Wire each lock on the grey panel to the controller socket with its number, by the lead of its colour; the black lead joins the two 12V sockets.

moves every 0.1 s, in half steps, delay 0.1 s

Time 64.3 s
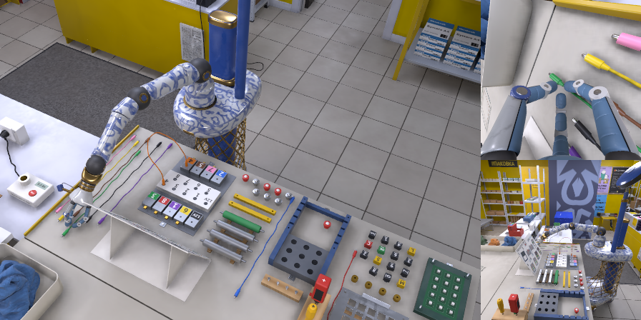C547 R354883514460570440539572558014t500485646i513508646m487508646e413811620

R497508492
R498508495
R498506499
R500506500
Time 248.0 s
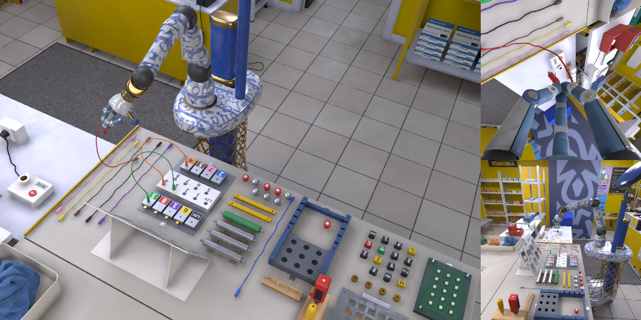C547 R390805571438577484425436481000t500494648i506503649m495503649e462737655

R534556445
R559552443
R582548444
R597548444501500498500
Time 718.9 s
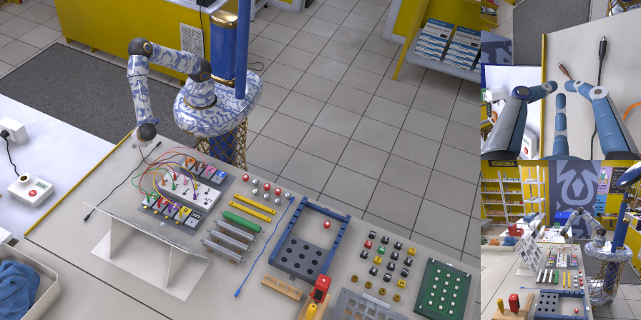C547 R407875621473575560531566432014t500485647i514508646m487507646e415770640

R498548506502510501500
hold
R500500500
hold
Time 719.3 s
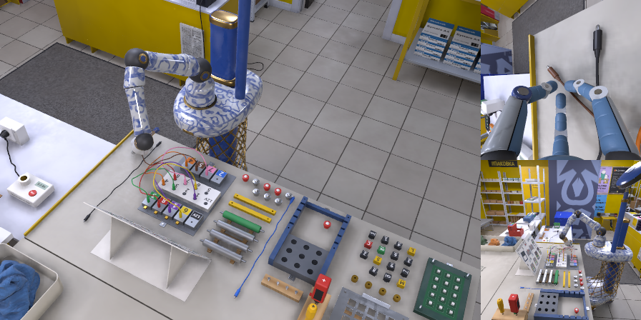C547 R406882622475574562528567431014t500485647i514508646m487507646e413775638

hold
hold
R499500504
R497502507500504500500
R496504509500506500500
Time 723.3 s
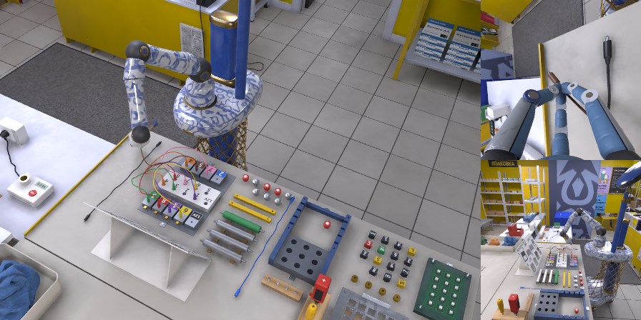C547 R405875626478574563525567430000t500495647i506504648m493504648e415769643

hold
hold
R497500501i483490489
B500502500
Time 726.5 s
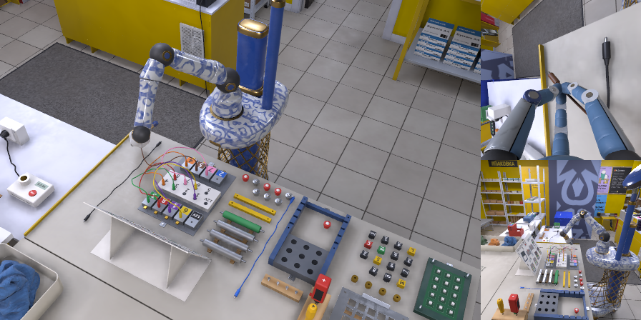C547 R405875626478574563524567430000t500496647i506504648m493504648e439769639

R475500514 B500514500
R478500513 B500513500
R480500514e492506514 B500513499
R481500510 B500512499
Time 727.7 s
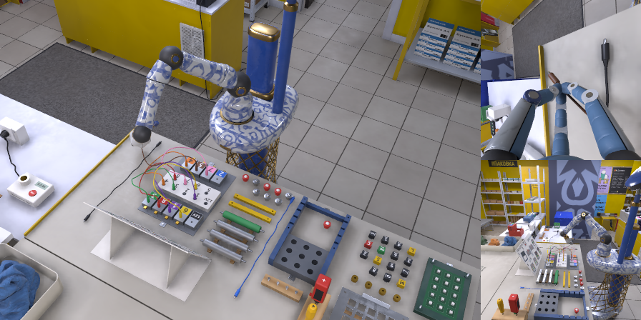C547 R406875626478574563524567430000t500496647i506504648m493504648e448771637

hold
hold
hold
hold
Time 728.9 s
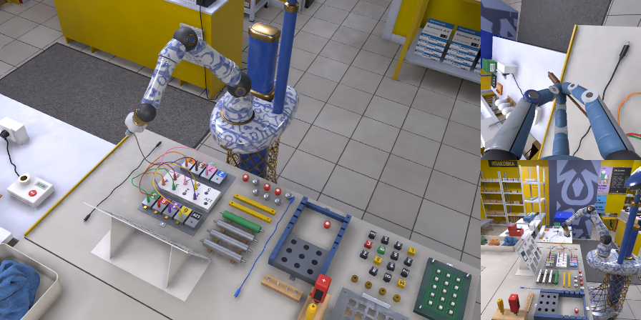C547 R400846613455578543557563446000t500496647i506504648m493504648e462754644

R489422401495430491500
R498428396495430490500e518484520
R511434390495430490500e507494516
R520442388496432488500
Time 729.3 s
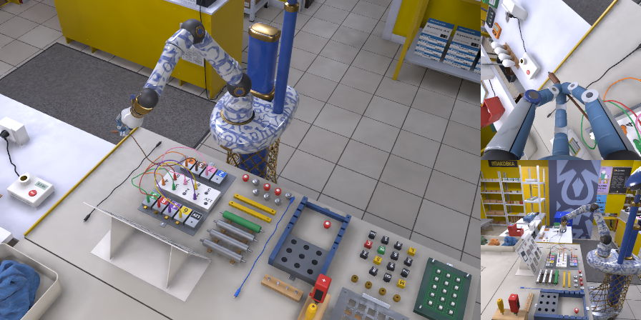C547 R398828589446583511582555484000t500496647i506504648m493504648e469747649

R534448385498436489500
R545454385500438489500
R558460390501440487500
R566464397503442486500e476520480
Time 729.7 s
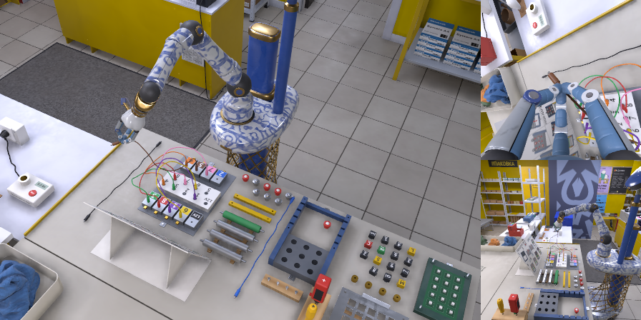C547 R407818564454588488585548523000t500496647i506504648m493504648e467749646

R577468401503444486500e475524471
R585472404506448485500e479526460
R594476414508450486500e487524452
R603480422510450487500e493522448
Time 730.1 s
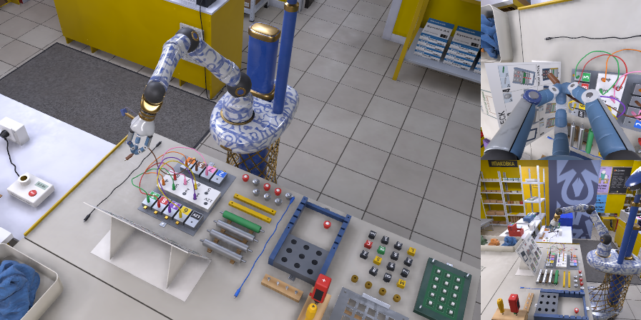C547 R425812545470593478574538556000t500496647i506504648m493504648e463754638

R612486434512450485500
R617492443514450486500
R621500453516454487500
R625504465517456489500
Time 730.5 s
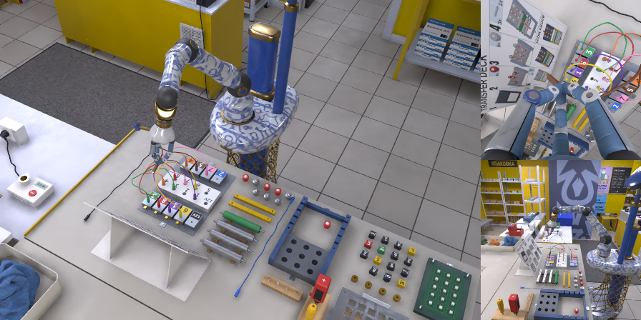C547 R450810532486597480553525581000t500496647i506504648m493504648e464758626

R630510480517460489500
R631514495518464492500e518508460
R627520511520468493500
R623528525520468493500
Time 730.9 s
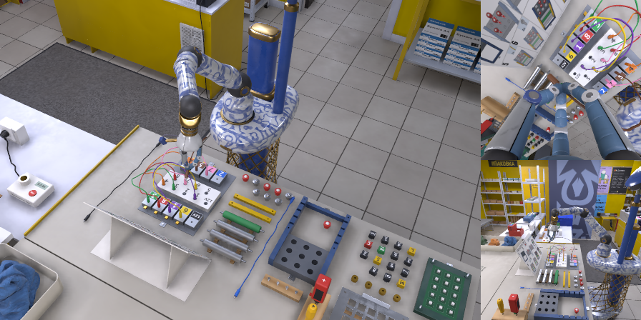C547 R474812530495599489532512594000t500496647i506505648m493504648e467759619

R614540543524468492500
R605550556528468494500
R584568565534472494500
R562586567540474496500
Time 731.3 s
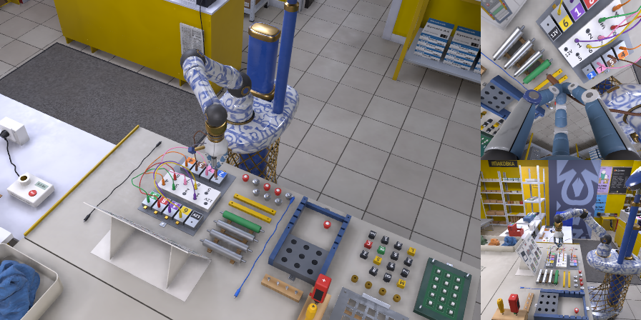C547 R499824542500600509508491599000t500496647i506505648m493504648e471760613

R528604556548478497500e494562440
R496616537551482501500
R468612515546486503500
R452598503538492506500
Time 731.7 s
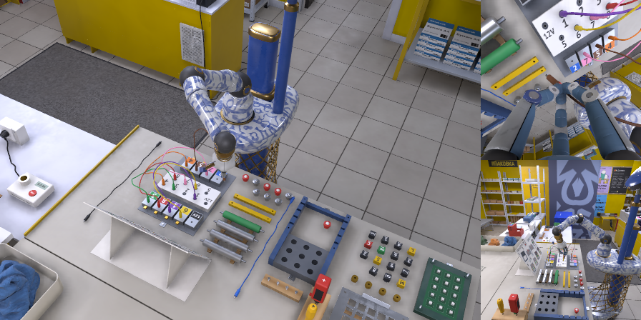C547 R500846551496591542494458591000t500496647i506505648m493504648e471775599

R446580500531496508500
R447568503525496508500
R455554506517498505500
R463544507514500503500
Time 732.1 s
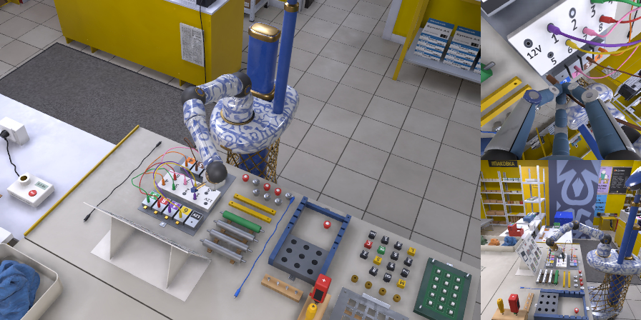C547 R490861552492581559494441581000t500496647i506505648m493504648e471788591

R474532505510500502500
R487524501
R493514502
R497504501
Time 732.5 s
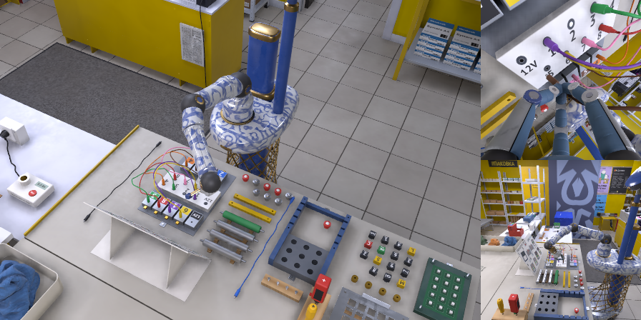C547 R486866553492578562495437578000t500496647i506505648m493504648e471792589

hold
hold
hold
hold
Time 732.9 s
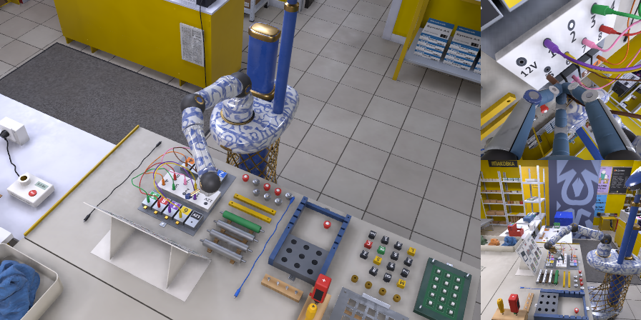C547 R486866553492578562495437578000t500496647i506505648m493504648e471792589

hold
hold
R500502500503500508500
R498504499508500514500
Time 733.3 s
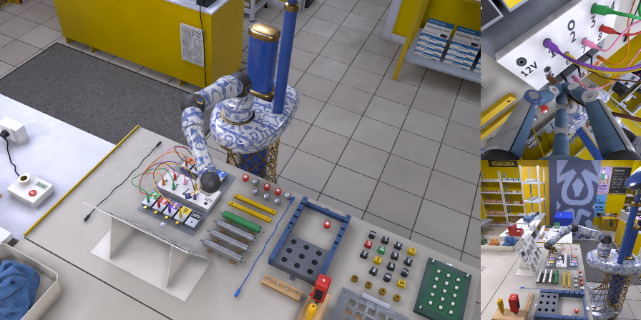C547 R486866553490577563496437577000t500496647i506505648m493504648e472792589

R498506499507500516500
R497504501506500513500
R499502502503500508500
hold
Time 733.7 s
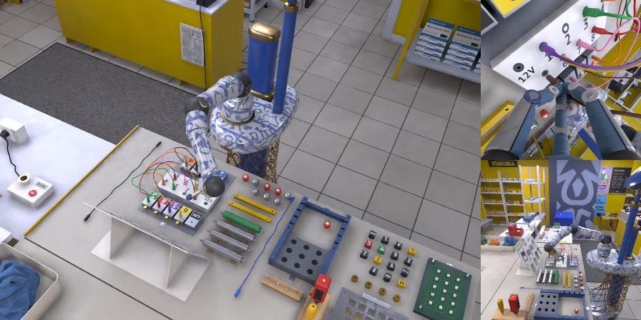C547 R485867553484573566502433575000t500496647i506505648m493504648e475794586

hold
hold
hold
hold
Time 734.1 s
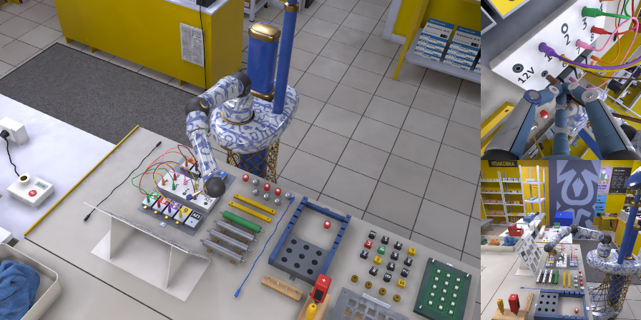C547 R485867553484573566502433575000t500496647i506505648m493504648e475794586

hold
R500500500
R500502500
R500504500
R500504500
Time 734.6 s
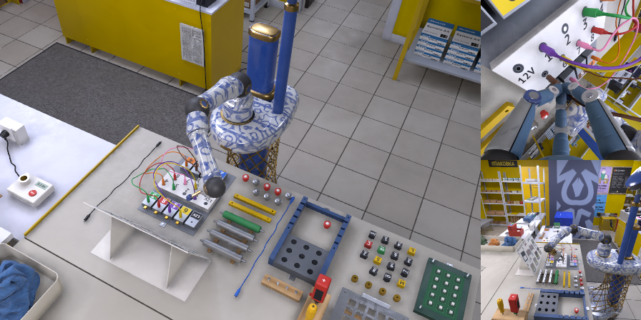C547 R485867553484573566502433574000t500496647i506505648m493504648e475794586

hold
R500502500
R499502502
R499502502
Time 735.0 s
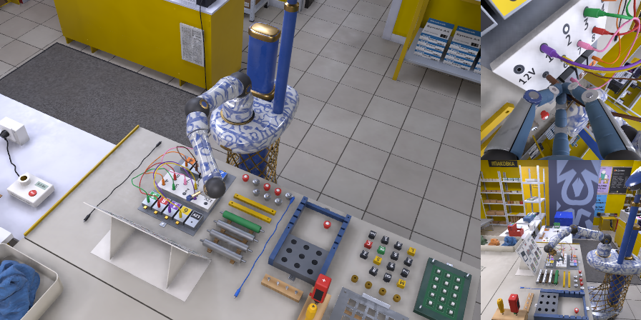C547 R485868553484573566502433574000t500496647i506505648m493504648e475794586

R500502500
hold
R500502500
R500502500
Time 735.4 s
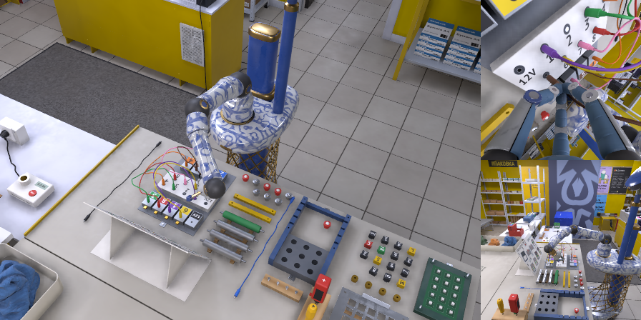C547 R485868553484573566502433574000t500496647i506505648m493504648e475795586

R500504500
R500504500
R500504500
hold
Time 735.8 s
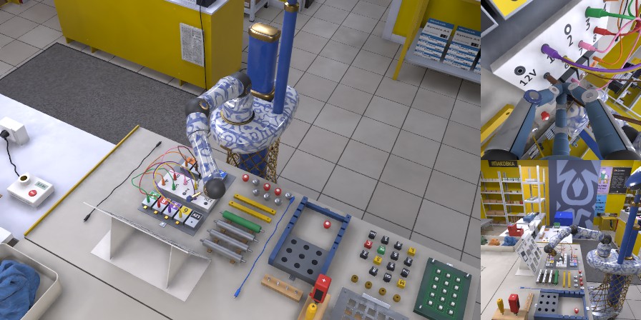C547 R485869553484573566502433574000t500497647i506505648m493505648e475795586

R500498500
hold
hold
hold
R500500500
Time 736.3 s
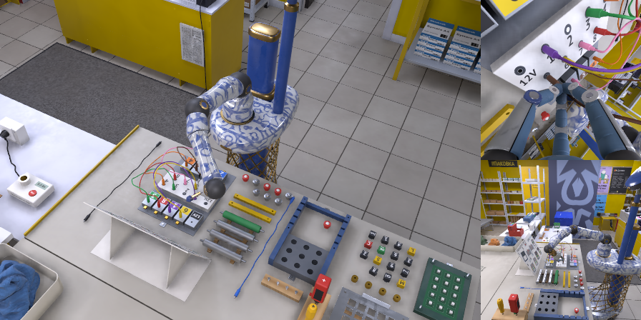C547 R485869553484573566502433574000t500497647i506505648m493505648e475795586

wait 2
R502502501
R502504501
R503506499
R501510498
R501512498
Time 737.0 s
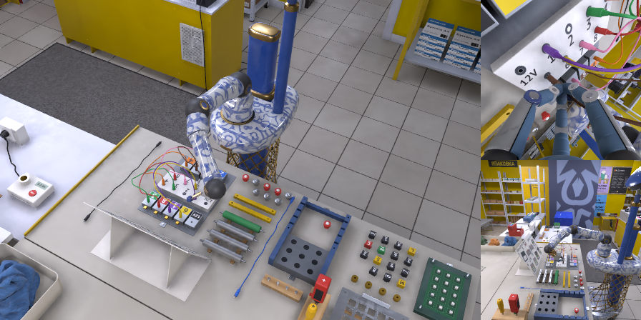C547 R486870553484573566502433574000t500497647i506506648m494505648e476796585

R500512500
hold
Rt500507496i489490492m511492493
Rt500505498i491491494m509493495
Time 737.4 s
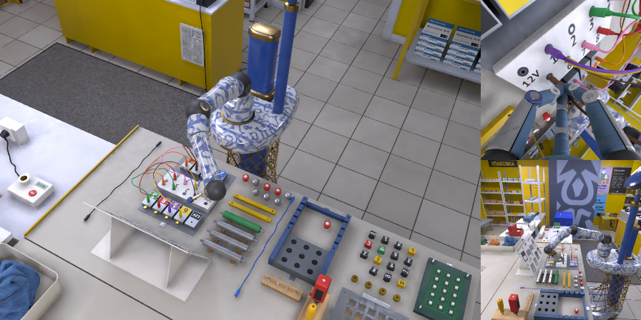C547 R486871553483573566502433574000t500498646i505507648m494506648e476796585

Rt500506497m509492494
hold
hold
hold
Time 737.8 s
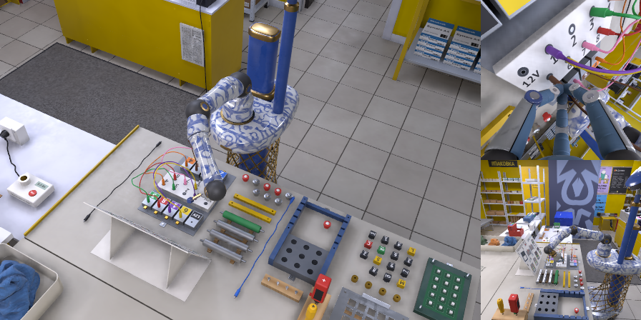C547 R486871553483573566502433574000t500497647i506508649m494507648e476796585

hold
hold
hold
hold
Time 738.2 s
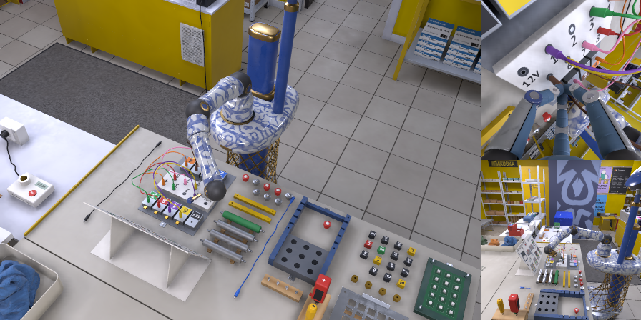C547 R486871553483573566502433574000t500497647i506508649m494507648e476796585

hold
hold
hold
hold
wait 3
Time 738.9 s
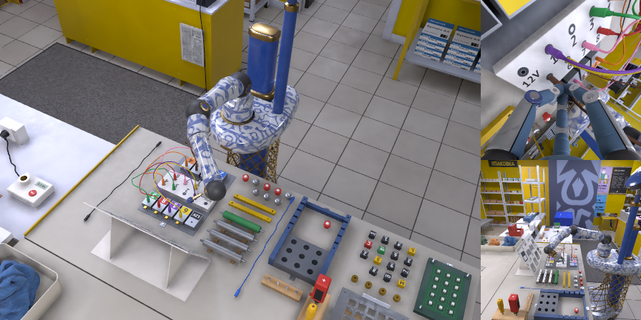C547 R486871553483573566502433574000t500497647i506508649m493507648e476796585

hold
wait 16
R498502499t500506497
R497498501t500503498i494492495m507493496
R498496506494500500500t500496499i499496497m501497497
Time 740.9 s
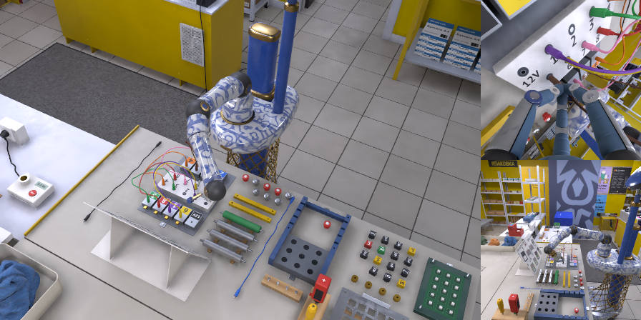C547 R485871553484573566502433574000t500497647i506508649m493506648e476796585

R498494510488500497500t500492500i504498498m497499499
R498494510479498494500t500493500m497500499
R498496510471496491500i503500499m498501499
R498498510468496489500i503501500
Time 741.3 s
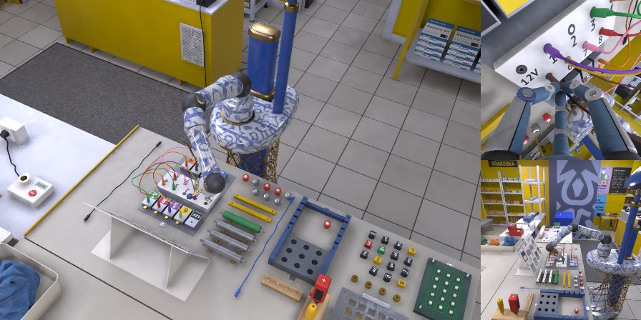C547 R485870554485580558499442581005t500489647i509505646m491505647e472791589

R499500508466498489500m499501500
R500502506466498489500i501501500
R498502506466498489500i499500500
R497504507466498489500
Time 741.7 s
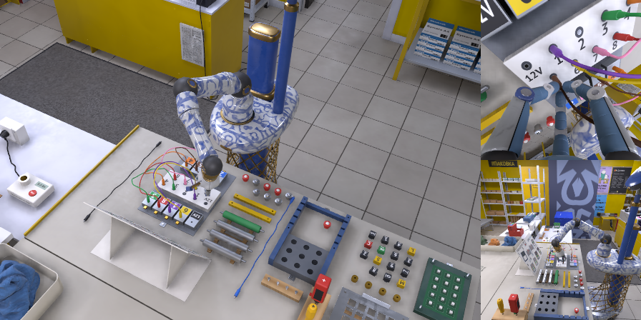C547 R485871555489593536494463593008t500488647i511506646m490506646e464782601

R499506508466498487500
R499506508466500487500e460484564
R498506506468500488500
R499504504480500492500
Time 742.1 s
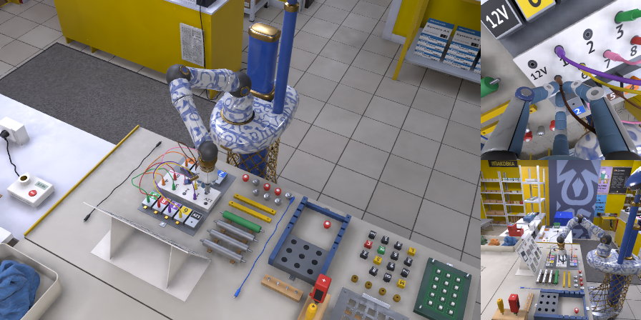C547 R485872555498600510491490599007t500488647i510506646m490506646e454775617

hold
hold
hold
hold
hold
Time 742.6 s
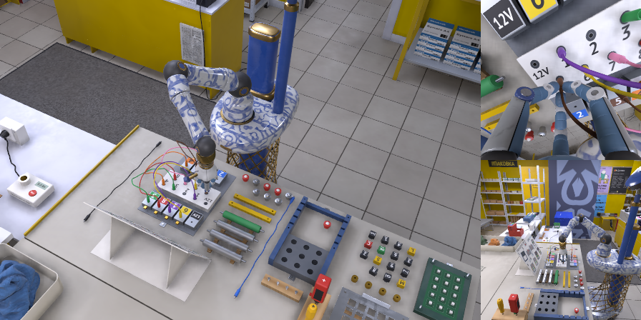C547 R485872555499600506490494599007t500488647i510506646m490506646e453775619

Ri497499500m502499500
R499502497i496498500m504498500
R499504497i500501500
R501508498t500504499i496498498m504498498
R500512500t500511495i487492492m512493492
R500514500t500510495i488493493m510494493
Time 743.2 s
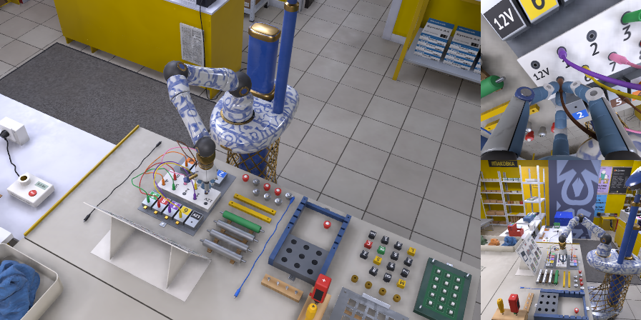C547 R485873555499600506490494599004t500489647i509505646m492505646e453776618

R497516501t500506497i493496496m506497496
R499514502m506497497
R499516502
R499518502
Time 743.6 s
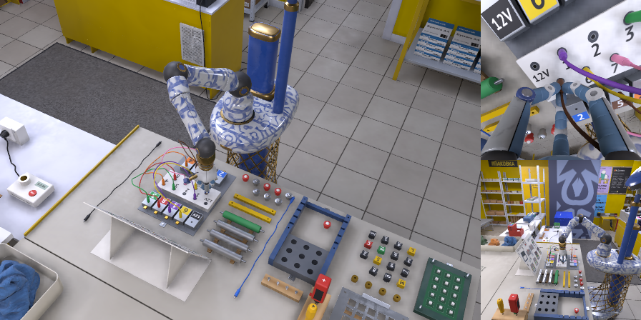C547 R485874555499600506490494599004t500491646i509506646m492505646e453776618

R499518502
hold
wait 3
R499508502t500505498
R499500502t500503499i494496498m504497498
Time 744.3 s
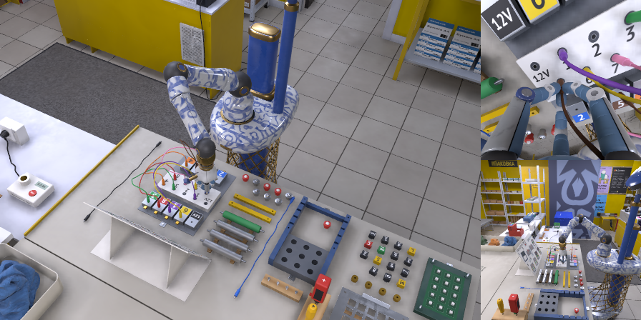C547 R485874555499600506490494599004t500491646i509506646m492505646e453776618

R499498502t500499499i499499499m500499499
R500494500t500496500i503501500m496502500
R501480496t500495501i504502501m496502501
R501460487t500496501i504502501m496502501
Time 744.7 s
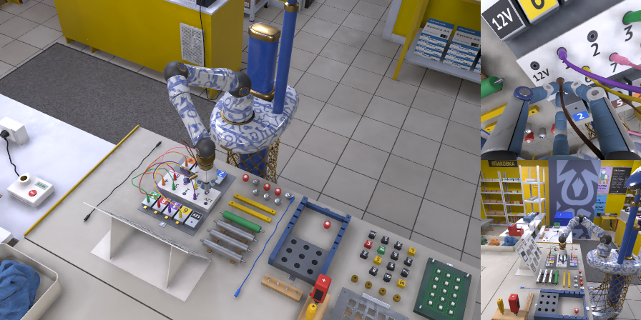C547 R485873555500600506490494599008t500488646i510506646m490506646e454776618

R503442471
R504428457i501500500m499501500
R508418452496504500500e520482493
R511414455489508500500e519476501
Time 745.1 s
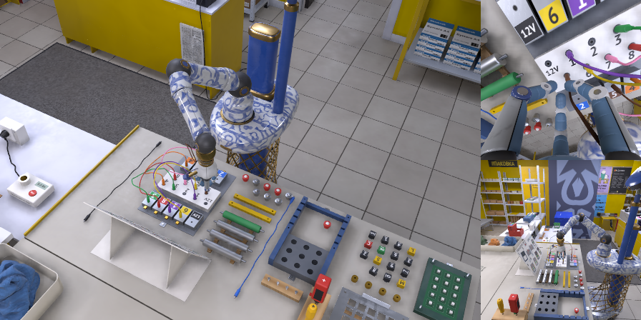C547 R486860548500600506491494599015t500485647i513508647m487507647e456772617

R508420445483514500500e520478499
R505436427478518500500
R503460405472522500500
R502480391467524502500
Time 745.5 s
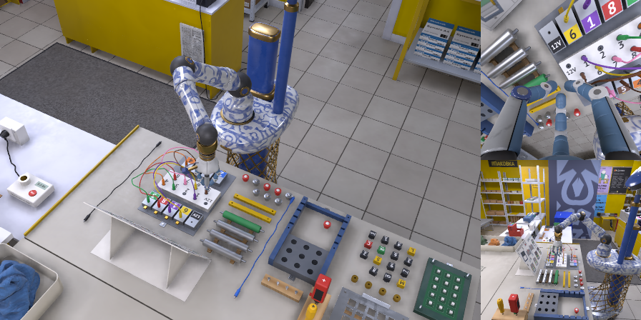C547 R487844532499600491504509599015t500485647i513507647m487508646e462768614

R504498381462526504500
R509510377461526506500
R511522378461528506500e534522445
R508532381462528509500e539528440
